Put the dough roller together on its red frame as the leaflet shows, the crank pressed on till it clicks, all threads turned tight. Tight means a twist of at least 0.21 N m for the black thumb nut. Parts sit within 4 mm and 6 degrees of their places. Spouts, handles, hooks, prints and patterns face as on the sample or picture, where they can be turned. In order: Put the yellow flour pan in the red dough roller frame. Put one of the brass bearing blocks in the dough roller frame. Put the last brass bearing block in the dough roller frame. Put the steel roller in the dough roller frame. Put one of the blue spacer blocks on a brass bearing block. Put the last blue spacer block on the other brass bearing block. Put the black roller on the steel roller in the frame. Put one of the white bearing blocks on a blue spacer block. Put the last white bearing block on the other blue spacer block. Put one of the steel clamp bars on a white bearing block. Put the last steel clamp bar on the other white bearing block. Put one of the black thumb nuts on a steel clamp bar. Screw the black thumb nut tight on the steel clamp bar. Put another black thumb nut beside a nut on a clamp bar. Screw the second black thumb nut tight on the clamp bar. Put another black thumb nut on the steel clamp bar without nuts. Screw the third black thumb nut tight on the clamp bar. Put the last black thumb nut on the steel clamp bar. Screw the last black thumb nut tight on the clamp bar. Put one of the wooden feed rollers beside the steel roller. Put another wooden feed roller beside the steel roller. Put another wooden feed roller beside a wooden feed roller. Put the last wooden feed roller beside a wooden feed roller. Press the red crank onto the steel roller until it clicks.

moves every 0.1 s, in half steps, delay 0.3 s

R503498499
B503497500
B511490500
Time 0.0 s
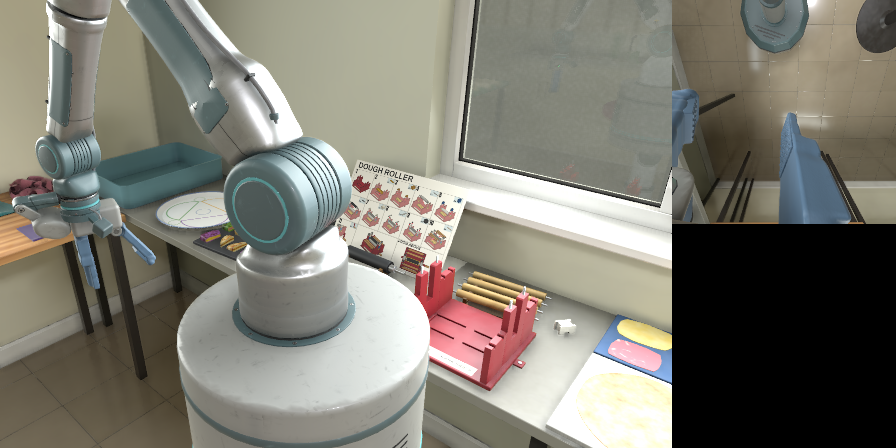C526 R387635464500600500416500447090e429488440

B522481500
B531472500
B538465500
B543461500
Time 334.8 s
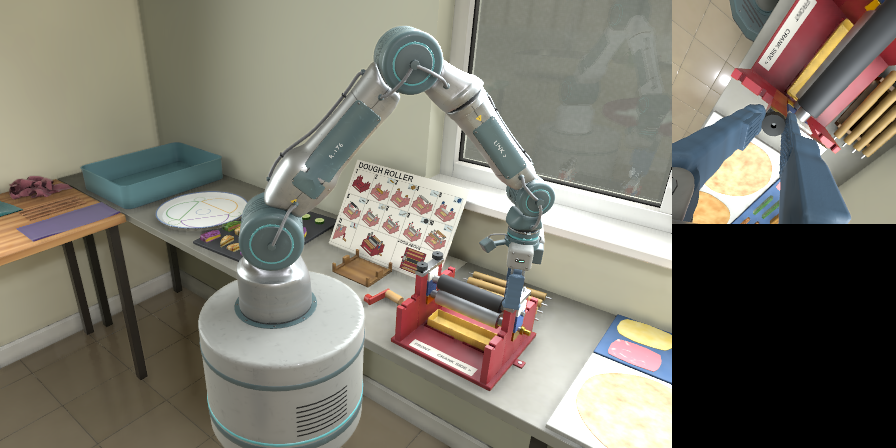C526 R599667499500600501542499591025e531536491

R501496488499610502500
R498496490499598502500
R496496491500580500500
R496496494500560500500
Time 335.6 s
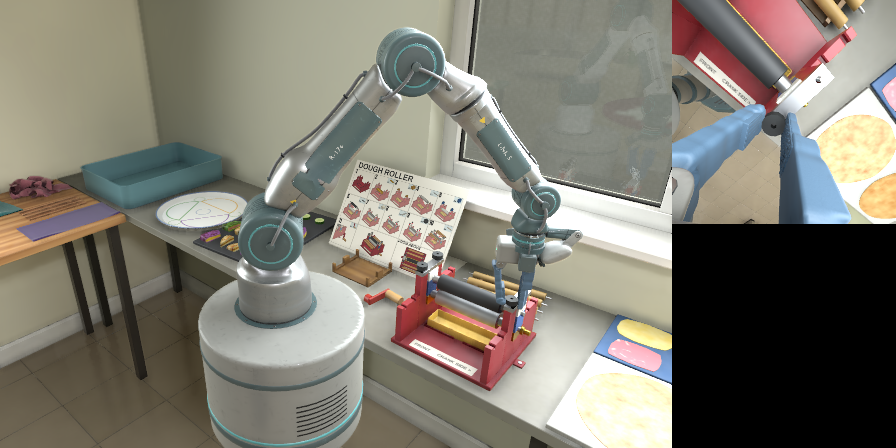C526 R601667495501600501597499475025e531536489

hold
R496496500500504500500
hold
R497496499500502500510
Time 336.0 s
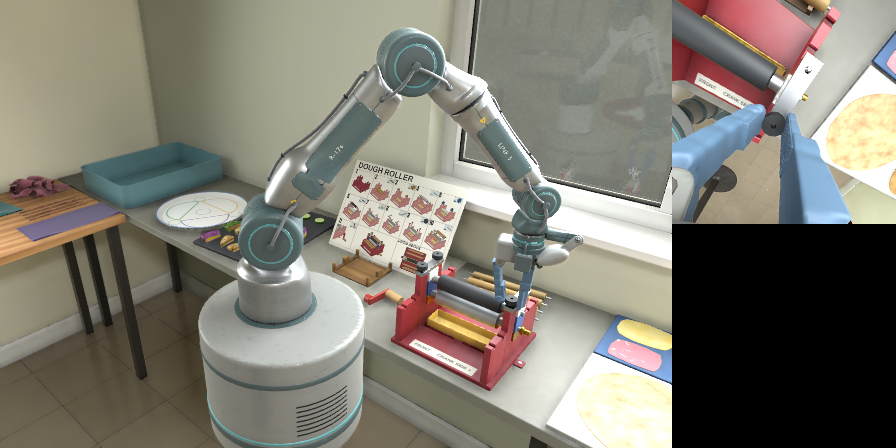C526 R601667495501600500590500456025e532536489

R497496499500502500509
R499496498
hold
hold
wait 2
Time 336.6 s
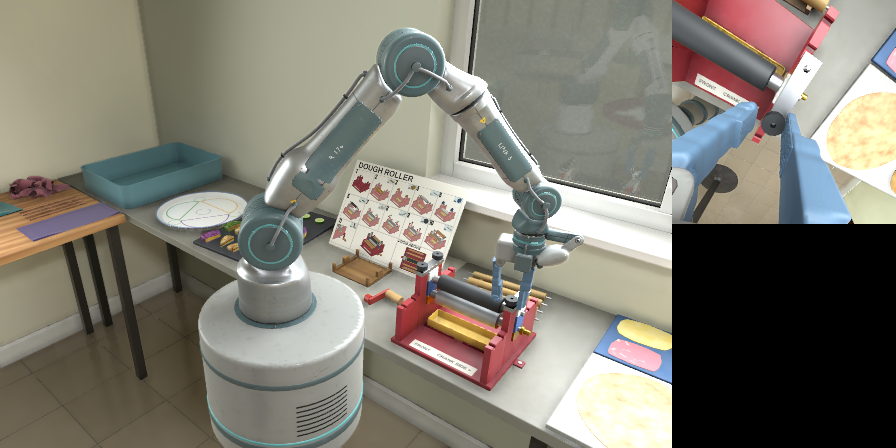C526 R601667494500600501590500455034e532536488

hold
R497490499
R496478502500498500500
R487460509500494500500
R475446517500488500500
R451438532500482500500
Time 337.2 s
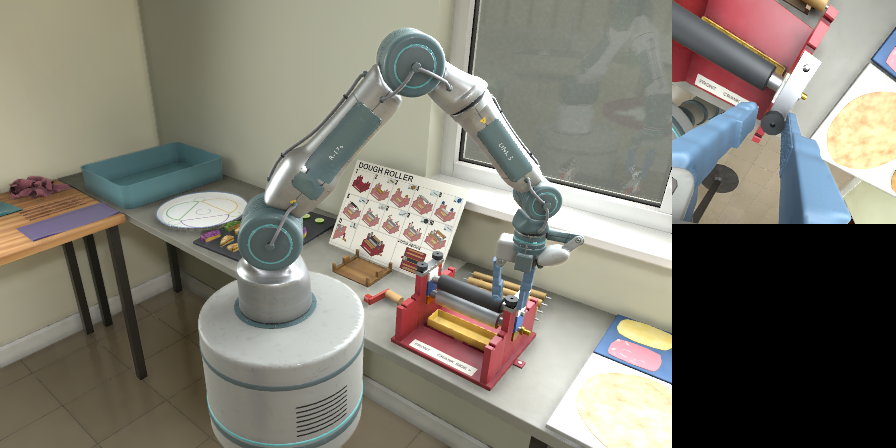C526 R601667494500600500589500455034e531536488

R437444545501478497500
R424466554500478500500
R417486561501478502500
R413502564502478501500
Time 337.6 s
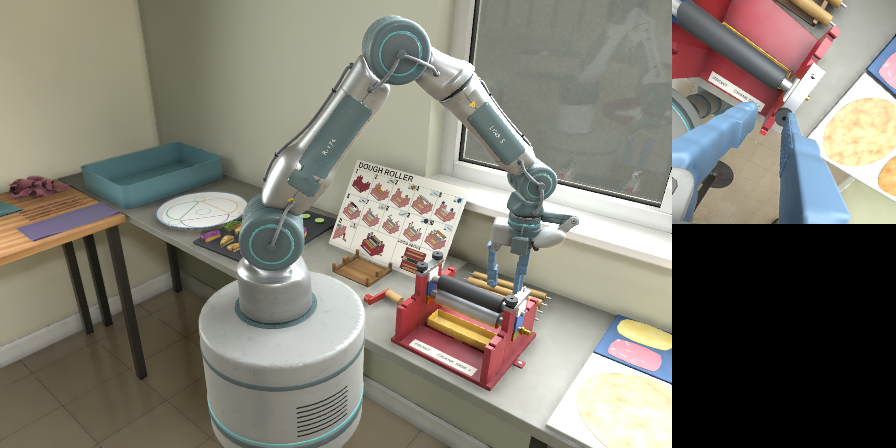C526 R596657498501600500593499463034e523530490

R410508567502480499500
R409512564502482500500
R410516565502482500500
R410518563502480500500
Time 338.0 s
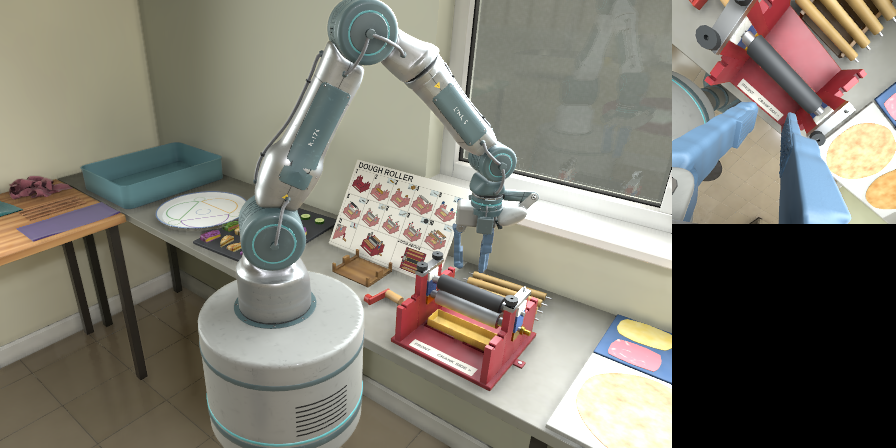C526 R579653511502600501598499479034e510523494

R410518564500480502500
R410516563502482502500
R410516563502482500500
R410518562502482500500
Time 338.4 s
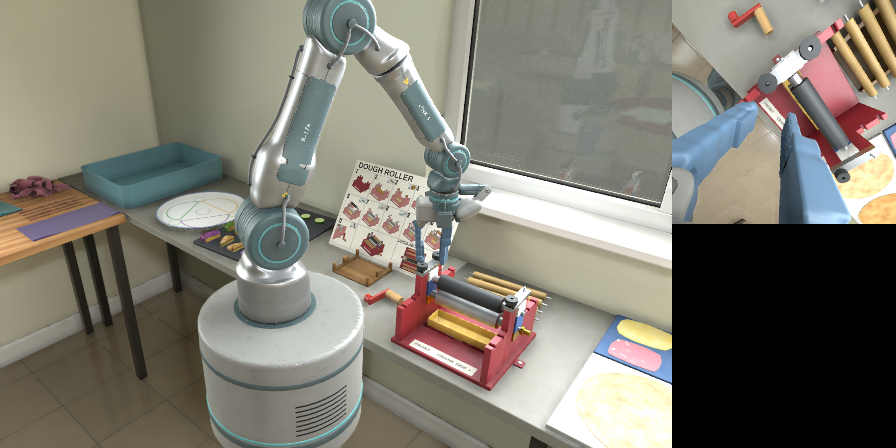C526 R562656523503600501600497491034e500520498

R410518563502482500500
R412518562502482500500
R411516561502480500500
R409516562502480502500
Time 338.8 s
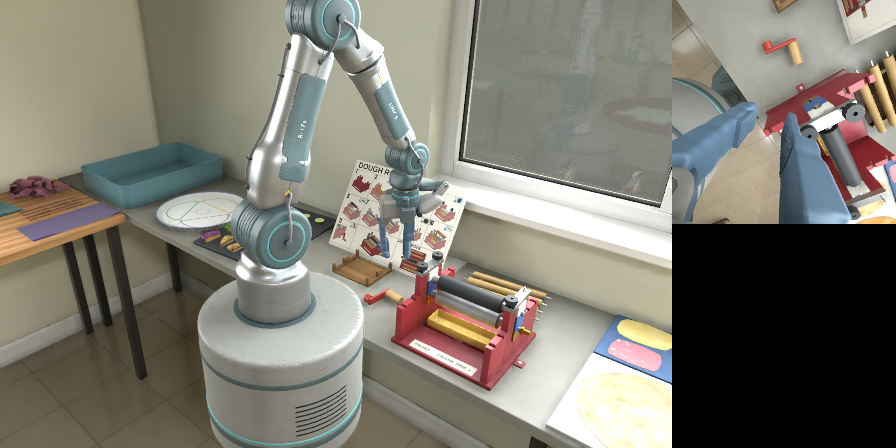C526 R540660539503600501600497507034e493519503

R410518563502482502500
R409518560502482500500
R411518560504480501500
R410516560504482501500
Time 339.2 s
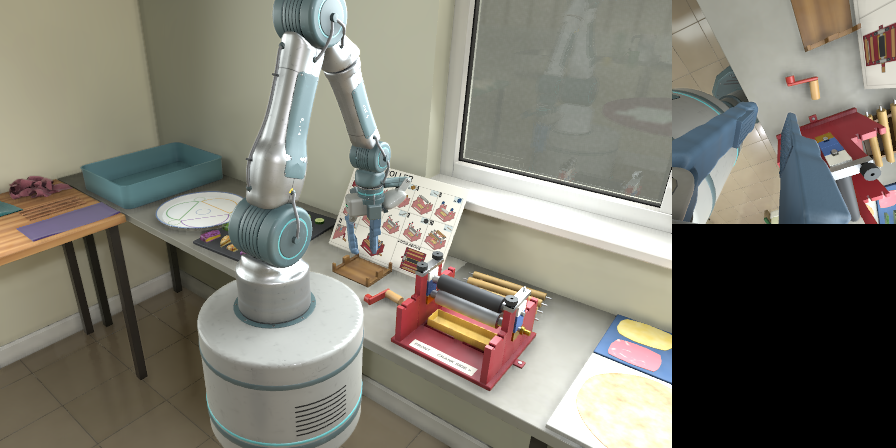C526 R520664553504600502598496522034e488520510

R411518561502482501500
R409518563502480501500
R409518561502482501500
R408518560502482501500
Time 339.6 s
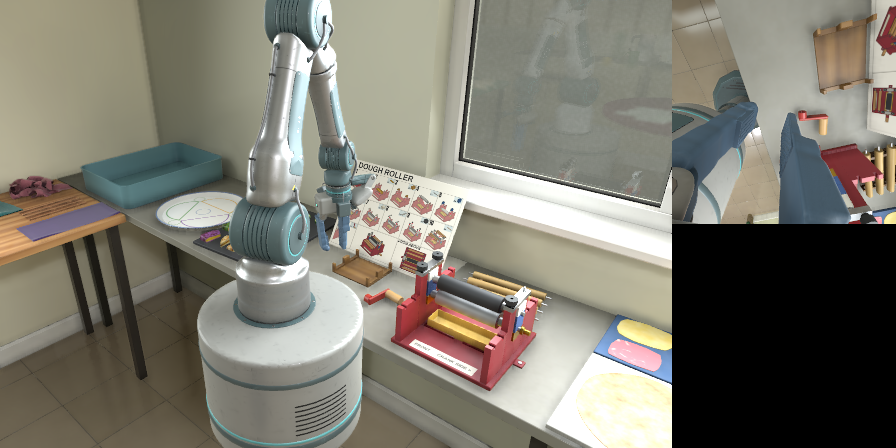C526 R501668566504600503594495535034e482522519

R409520560502480501504
R410526559502480501500
R414532557502480501500
R419544553502478501500
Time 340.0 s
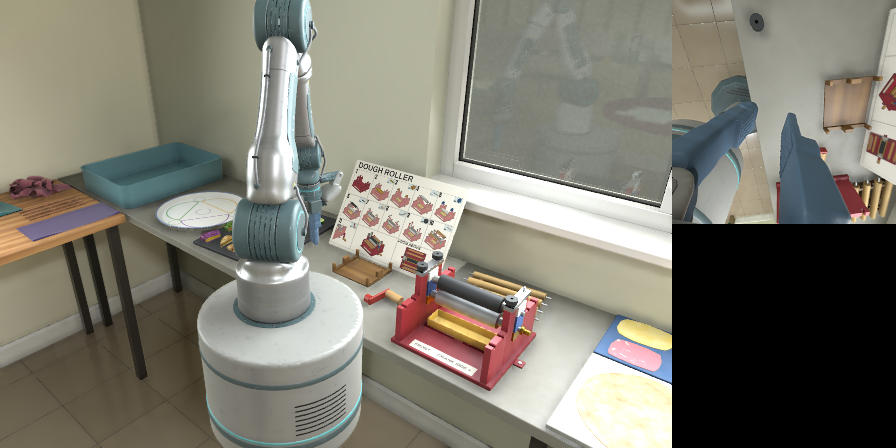C526 R481673580505600503588494548034e473525530

R427558547502478501500
R441572539500478500500
R458580530500480500500
R473576519502484501500
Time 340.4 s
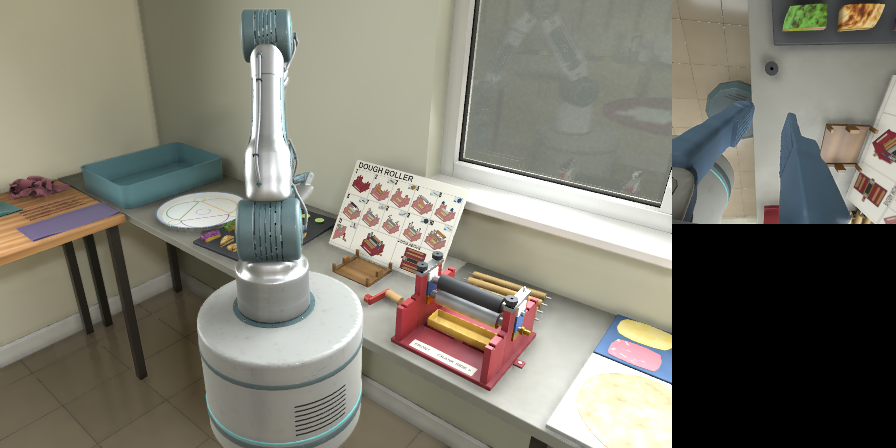C526 R462680592505600504579493561038e463533542

R485564510501488501500
R494540503
R499520499503498500500
R500506500
